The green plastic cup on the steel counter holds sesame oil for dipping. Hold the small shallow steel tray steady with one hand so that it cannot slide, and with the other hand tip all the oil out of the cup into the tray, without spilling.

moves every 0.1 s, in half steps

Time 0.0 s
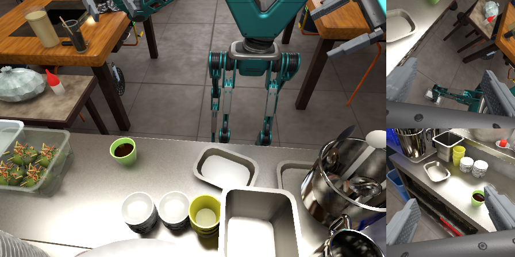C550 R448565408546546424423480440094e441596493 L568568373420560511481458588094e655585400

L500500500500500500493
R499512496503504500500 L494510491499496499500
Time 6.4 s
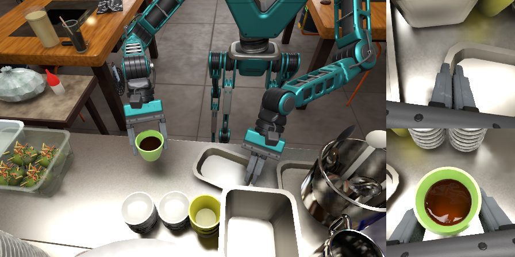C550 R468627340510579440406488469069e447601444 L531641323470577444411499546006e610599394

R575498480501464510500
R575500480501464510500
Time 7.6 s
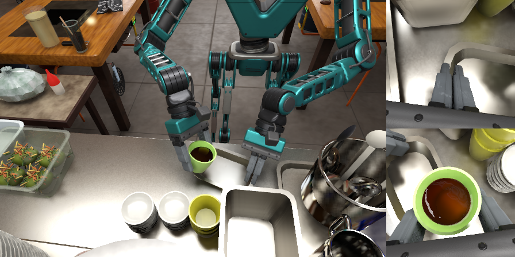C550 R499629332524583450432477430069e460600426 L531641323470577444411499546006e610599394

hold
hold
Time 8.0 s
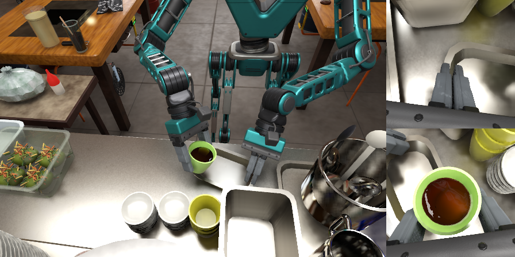C550 R499629331524583450435475428069e460600426 L531641323470577444411499546006e610599394

R502498490496480513500
R502496487493476515500
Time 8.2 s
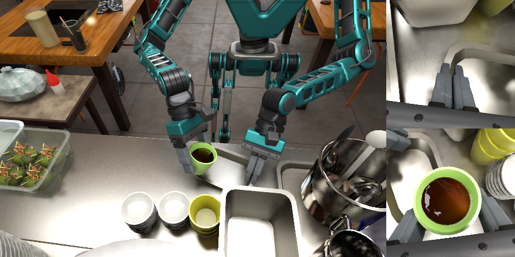C550 R499629330524583450443471423069e460599425 L531641323470577444411499546006e610599394

R503496486491472517500
R503496486491470517500
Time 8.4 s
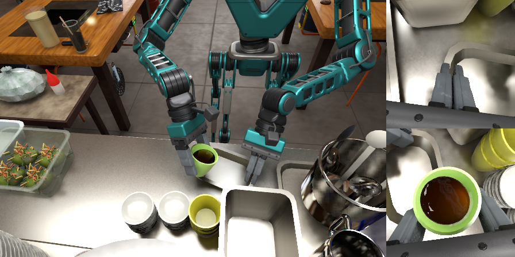C550 R499629328524583450454465419069e461598424 L531641323470577444411499546006e610599394

R504494487488470517500
R506496489487472515500
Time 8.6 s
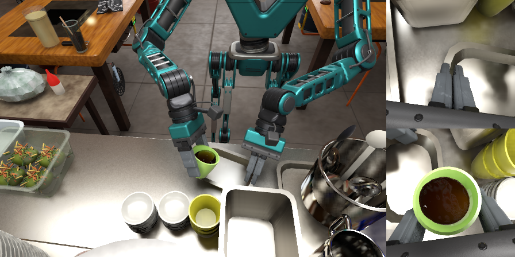C550 R500628327524583449466458416069e461597423 L531641323470577444411499546006e610599394

R506496489488474514500
R506498489488474514500
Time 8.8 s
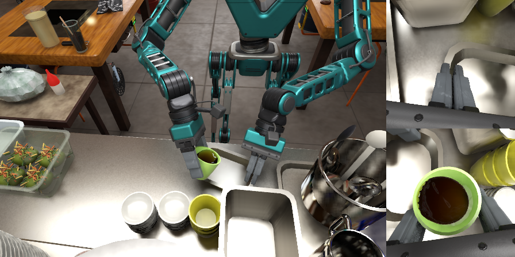C550 R501628326525582448477453415069e461596422 L531641323470577444411499546006e610599394

R509498489487476513500
R507498490487478513500
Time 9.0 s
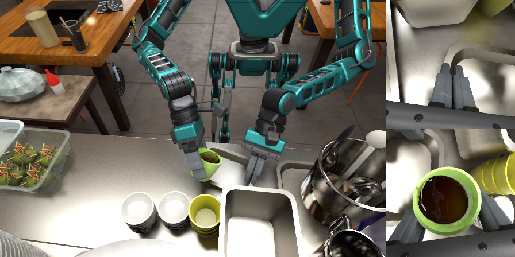C550 R501628325526580446487448416069e461595422 L531641323470577444411499546006e610599394

R507496493486478511500
R507496493486478511500
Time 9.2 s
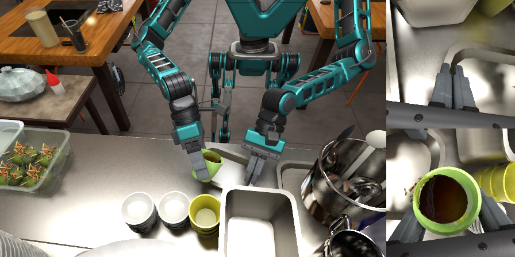C550 R502627324526579445494444417069e460595422 L531641323470577444411499546006e610599394

R507498493486480511500
R507498493483482511500
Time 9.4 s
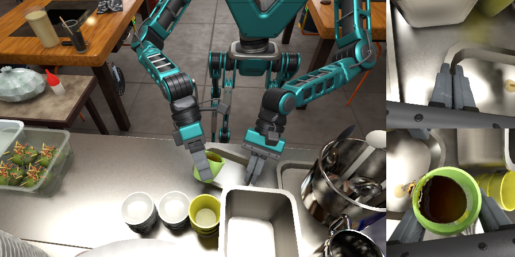C550 R503627323528577442503439421069e460595422 L531641323470577444411499546006e610599394

R509498494481482510500
R510496496481482510500
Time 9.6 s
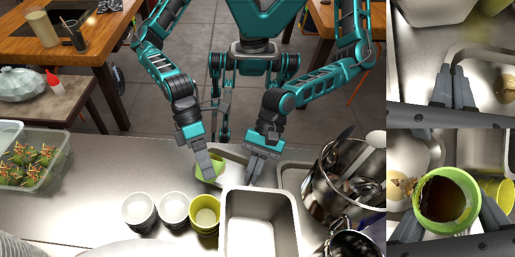C550 R504627322529573438513433427069e459596423 L531641323470577444411499546006e610599394

R509496497481482510500
R509498497481482510500
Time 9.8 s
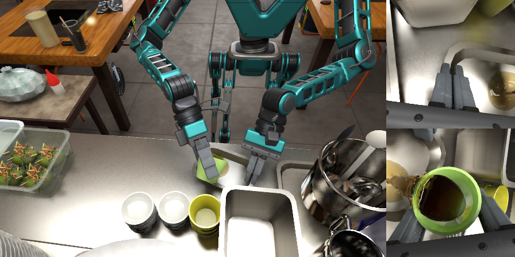C550 R505626322531570435521429433069e459596424 L531641323470577444411499546006e610599394

R509496497480484508500
R507496499479486510500
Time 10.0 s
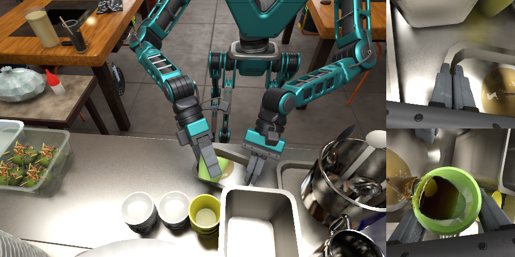C550 R506626322532566433525425438069e458597425 L531641323470577444411499546006e610599394

R506496500477486508500
R507492502477486508500
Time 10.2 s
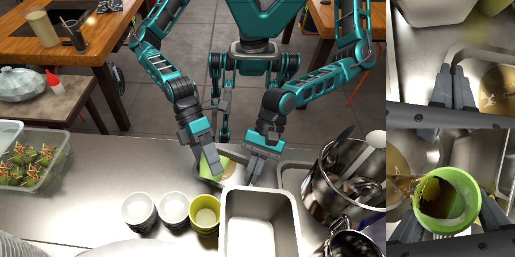C550 R507625322534560428532420449069e457598427 L531641323470577444411499546006e610599394

R507492502476488507500
R507492502476488507500
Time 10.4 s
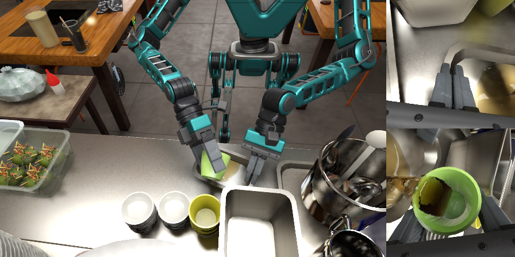C550 R508624322536554424537417458069e456599429 L531641323470577444411499546006e610599394

R506494503476490507500
R507494504474492505500
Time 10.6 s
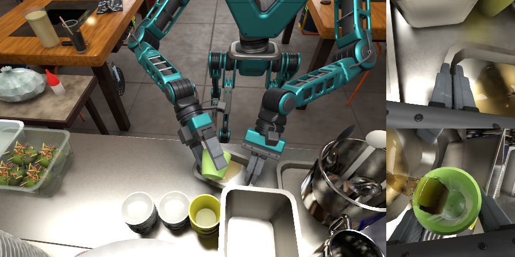C550 R508624322538548421540415467069e455600431 L531641323470577444411499546006e610599394

R506494506473492507500
R503492506473492507500
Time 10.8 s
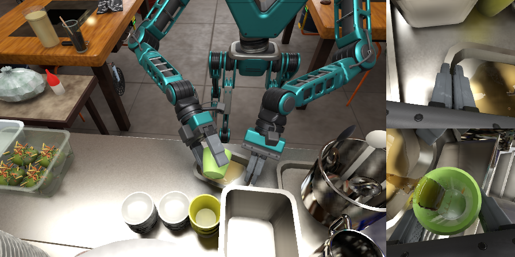C550 R509623323539542418543413475069e454601433 L531641323470577444411499546006e610599394

R504492507472492505500
R504492507469494505500
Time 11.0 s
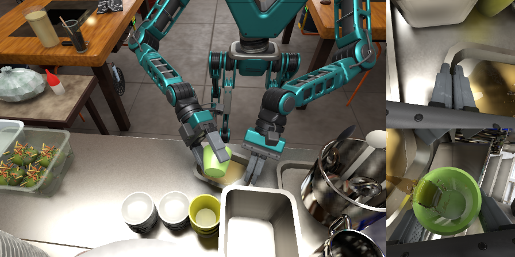C550 R509622324540534415545412486069e454603436 L531641323470577444411499546006e610599394

R503492509469496505500
R504492510470496504500e514530526
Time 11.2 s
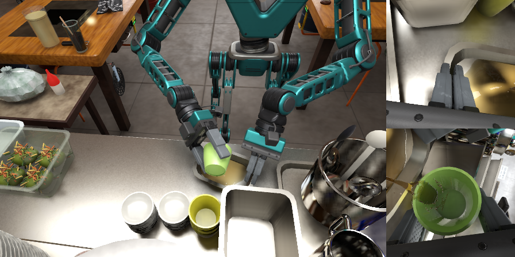C550 R510621325542522412548412500069e454606439 L531641323470577444411499546006e610599394

R503492509476496504500e517530523
R503494506482498504500
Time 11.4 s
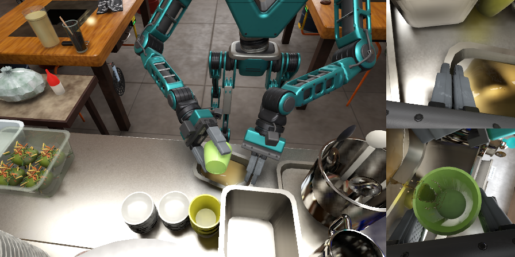C550 R510620326542515411549413508069e456609441 L531641323470577444411499546006e610599394

R500498503489500503500
hold
